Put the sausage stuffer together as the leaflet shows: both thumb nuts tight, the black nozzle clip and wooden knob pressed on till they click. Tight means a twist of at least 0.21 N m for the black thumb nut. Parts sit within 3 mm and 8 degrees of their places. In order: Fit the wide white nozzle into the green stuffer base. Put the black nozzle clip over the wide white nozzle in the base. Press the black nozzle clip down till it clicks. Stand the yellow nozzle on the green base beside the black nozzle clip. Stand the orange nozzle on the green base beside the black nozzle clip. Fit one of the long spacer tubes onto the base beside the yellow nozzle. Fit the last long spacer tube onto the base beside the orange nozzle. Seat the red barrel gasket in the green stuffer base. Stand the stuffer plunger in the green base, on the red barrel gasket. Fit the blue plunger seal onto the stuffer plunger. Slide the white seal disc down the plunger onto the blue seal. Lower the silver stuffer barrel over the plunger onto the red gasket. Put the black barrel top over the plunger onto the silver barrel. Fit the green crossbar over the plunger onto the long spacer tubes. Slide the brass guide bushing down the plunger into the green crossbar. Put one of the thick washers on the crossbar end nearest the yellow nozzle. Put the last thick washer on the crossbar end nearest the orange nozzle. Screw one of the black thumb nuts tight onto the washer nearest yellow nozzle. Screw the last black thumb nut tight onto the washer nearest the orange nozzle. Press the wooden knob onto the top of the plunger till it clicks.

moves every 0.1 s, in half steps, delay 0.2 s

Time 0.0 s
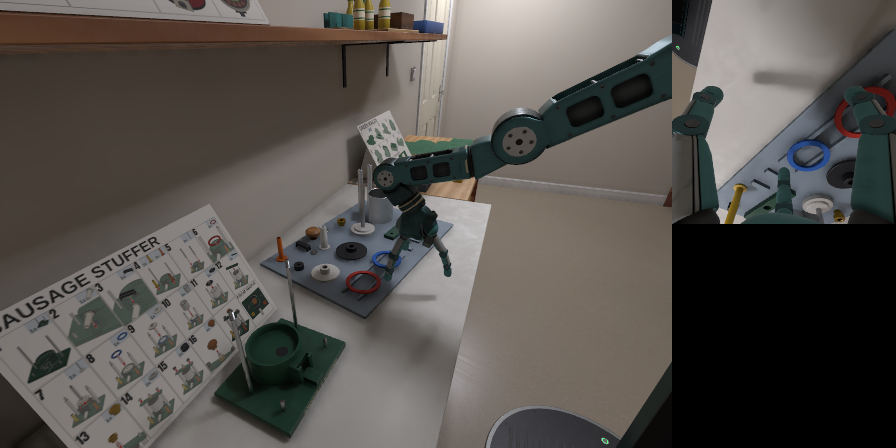C529 R539622422500600500411500545148t500416653i573542653m427542653e579539404

hold
R497500505501508503500t500506500i495497500m505497500
R490502512503520507500t500512500i490494500m510494500
R488502516505530508500t500511500i490494500m510494500
R489500517503534507500t500509500i491495500m509495500
R496500518500538504500t500506500i491495500m509495500
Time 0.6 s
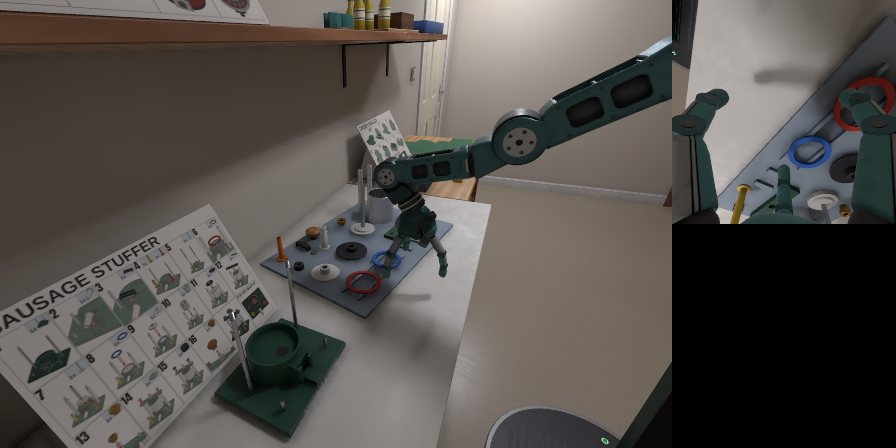C529 R537622424497600502417496555130t500426653i564537653m436537653e580539406

R499496516499540502500t500505500i491495500m509495500
R504496512498540499500t500505500i491495500m509495500
R508496510497538498500t500507500i491495500m509495500
R508496510495538497500t500508500i490495500m509495500
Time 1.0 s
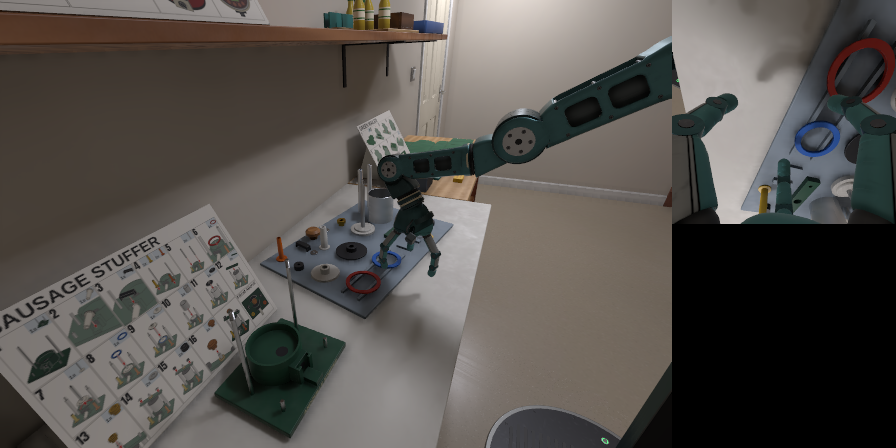C529 R537621427496600503436495576110t500434653i554531653m446531653e582540409

R508496510495538497500t500508500i490494500m510494500
R505498510495538497500t500508500i490494500m510494500
R501500513497538498500t500508500i490494500m510494500
R497500517498540499500t500508500i490494500m510494500
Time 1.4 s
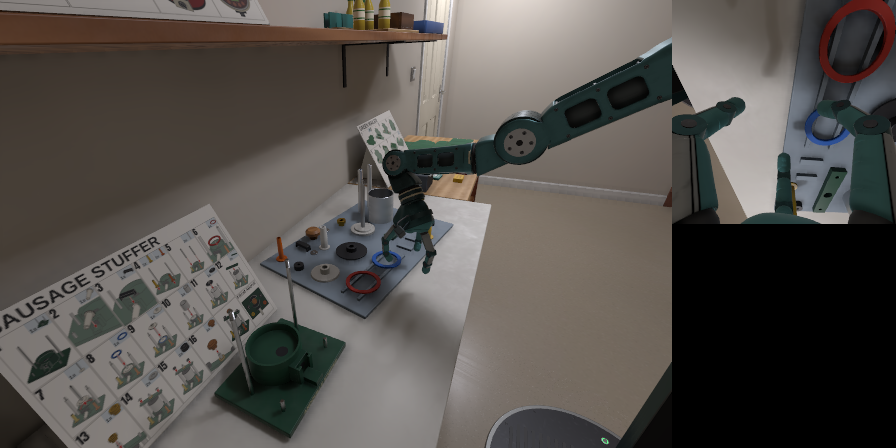C529 R538621429499600501459499591087t500443653i542524653m457525653e585541412

R494502517500540500500t500508500i489494500m511494500
R494502517500538500500t500511500i495497500m505497500
R494502517500538500500t500512500i495497500m505497500
R494502517500540500500t500513500m503498500
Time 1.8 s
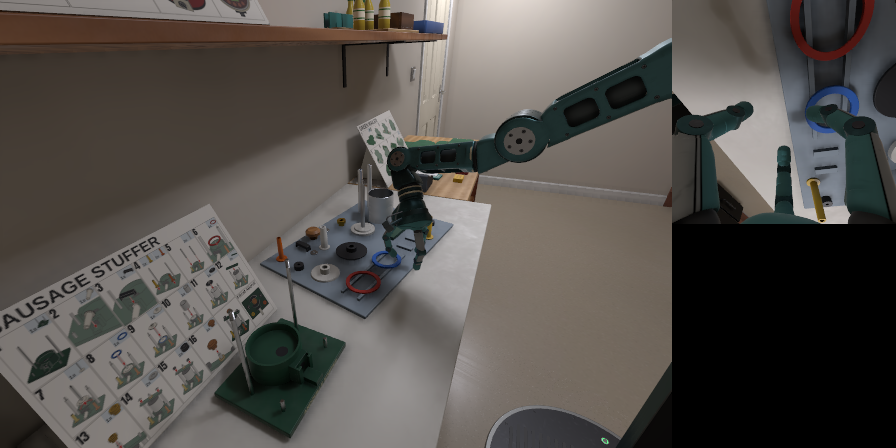C529 R537621432500600500486500599062t500454653i531518653m469518653e586541414

R495500516500540500500t500504499i493496498m507496498
R496498514500538500500t500513496i481489493m519489493
R498500515500538500500t500502499i499499499m501499499
R498500515502538501500t500509498i493496498m507496498
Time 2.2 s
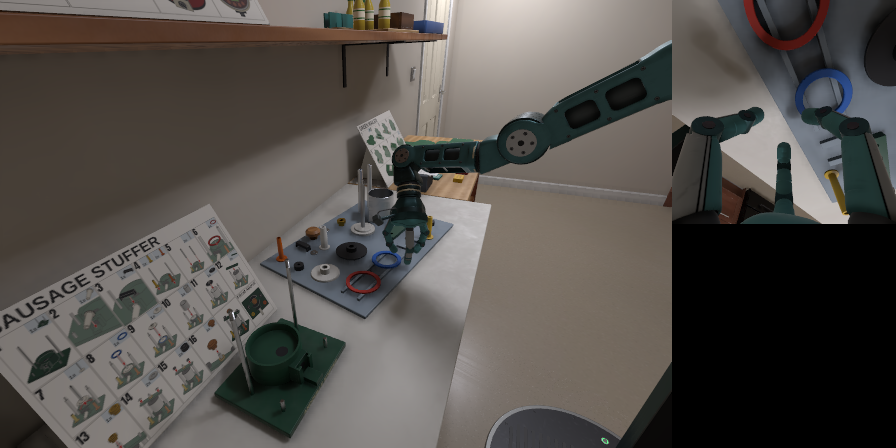C529 R536621435501600500515500599042t500466652i523514651m477514651e589544415

R498500515502540501500t500498502i510506503m490506503
R499500513500540500500
R498498515499538502500
R497498517499538502500m497502501
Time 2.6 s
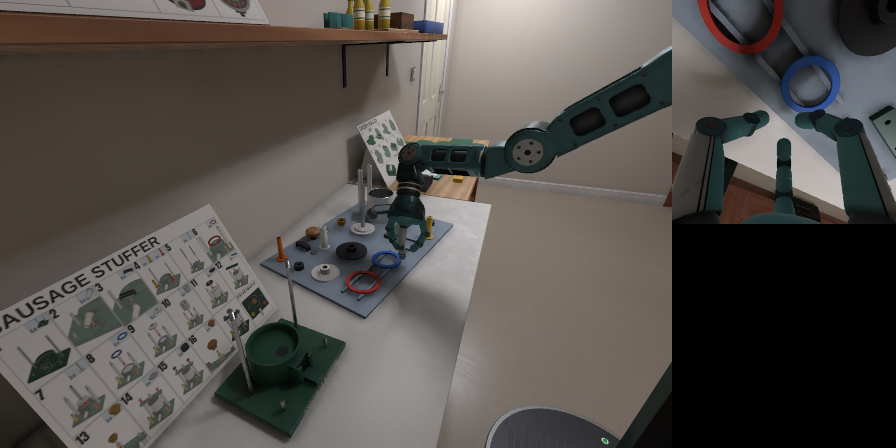C529 R536621438501600500542500591042t500469652i525514651m475514651e594548415

R498500515500540500500t500499500
R498500515502540501500
R498500515502538501500
R498500515500538500500
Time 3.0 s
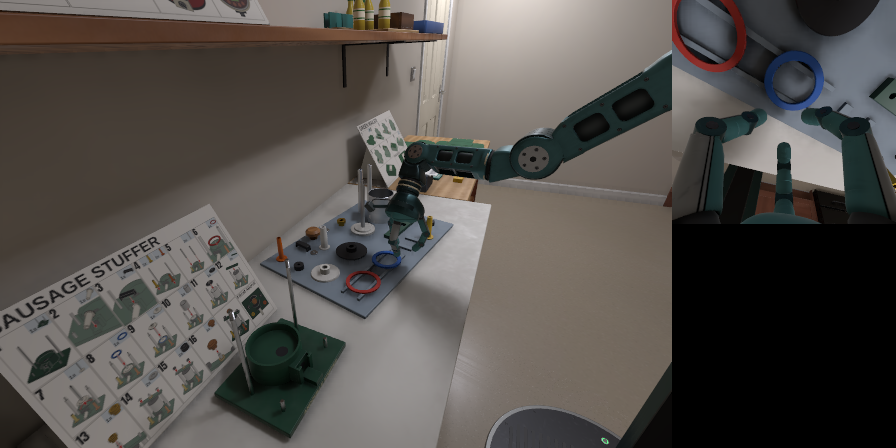C529 R535621442500600500566500575048t500468652i528516652m472516652e597552414

R497498517500538500500
R498502515500538500500
R498502515500540500500
R498508511500532500500
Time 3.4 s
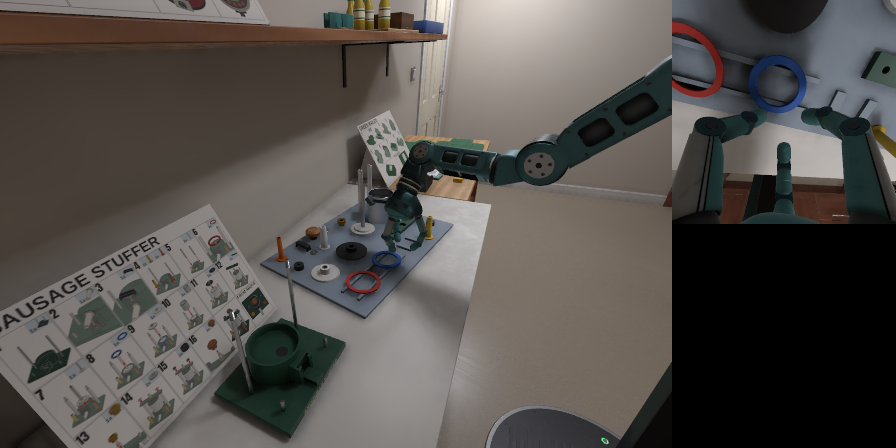C529 R535621445500600499584500554048t500468652i528516652m472516652e599554413

R499514506502520501500
R502518501502510501500
R500514500
R500510500
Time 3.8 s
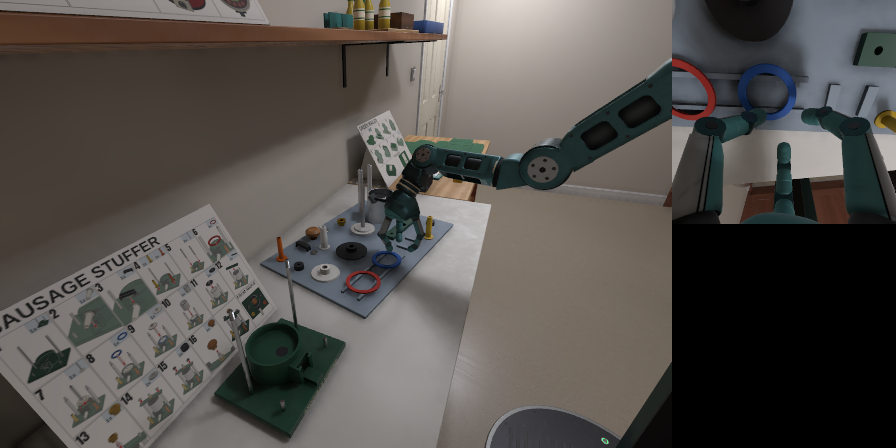C529 R535623446500600500592500539048t500468652i528516652m472516652e601556411

hold
hold
R500502500
R501520498
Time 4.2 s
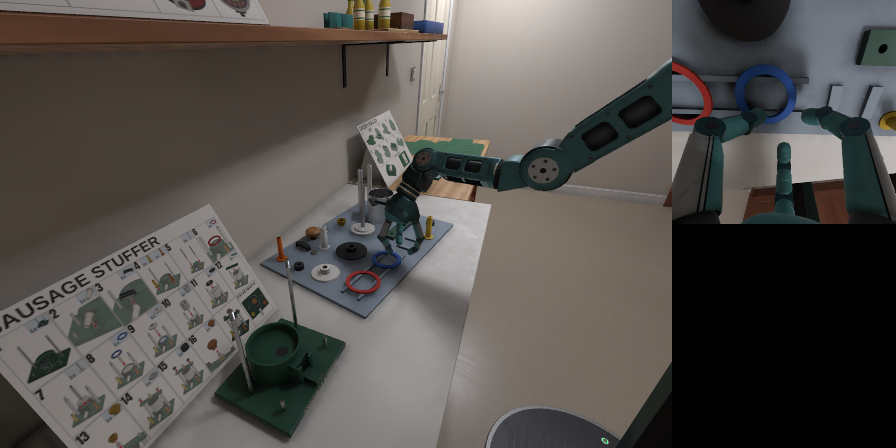C529 R534624446500600500592500539048t500468652i528516652m472516652e601556411

R503536499
R504542498
R505536496
R514522490
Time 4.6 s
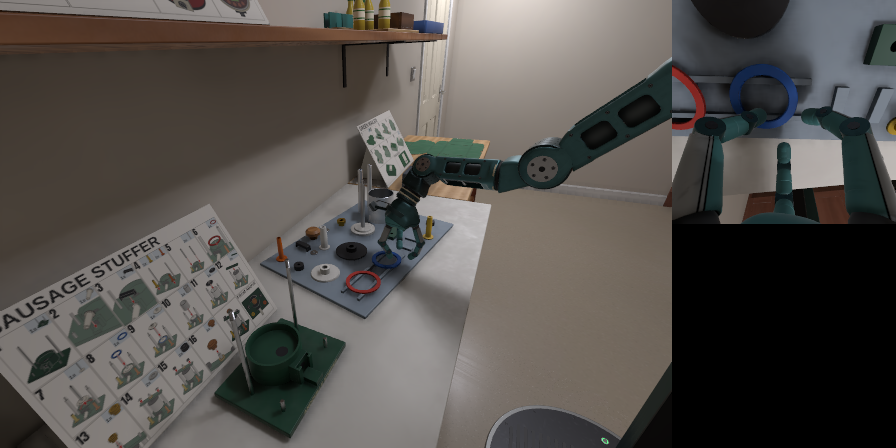C529 R535630446500600500592500539048t500468652i528516652m472516652e600555412

R521508482
R527502479
R533504474
R533506474m501499500
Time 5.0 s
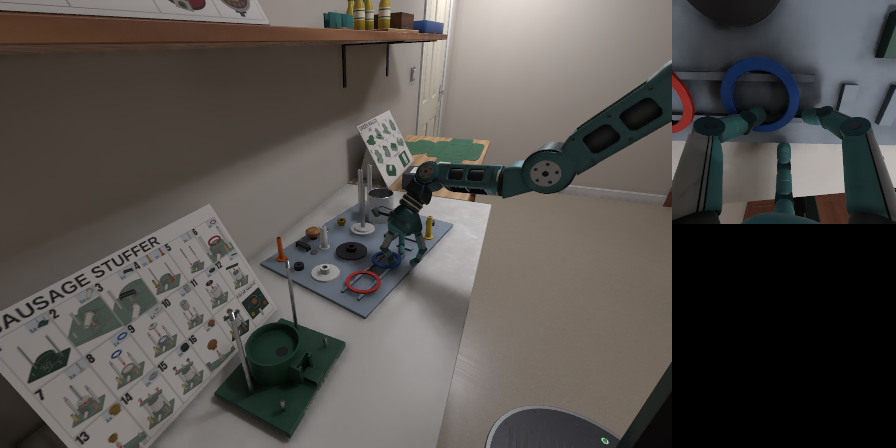C529 R537632444498600501592501539050t500466653i530517652m472516652e604559409

R529506476t500505499i494496499m505497499
R524506480498500496500t500508498i489494497m510494497
R520506484
R513506487t500505498i492495497m503498498
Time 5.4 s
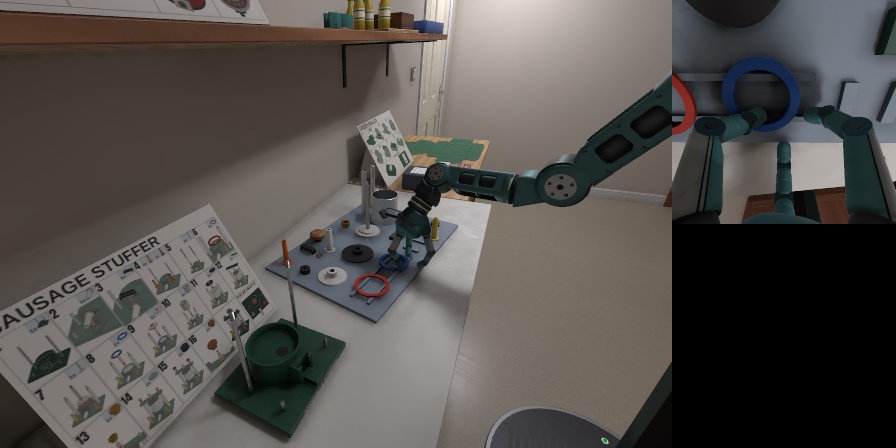C529 R542632441499600501592501539046t500469652i530517653m476514651e608563405

Rt500501500i495497499m498501501
Rt500499500i497498499m495503501
Rt500498501i498499500m495503502
R507502493i499499499m496502501
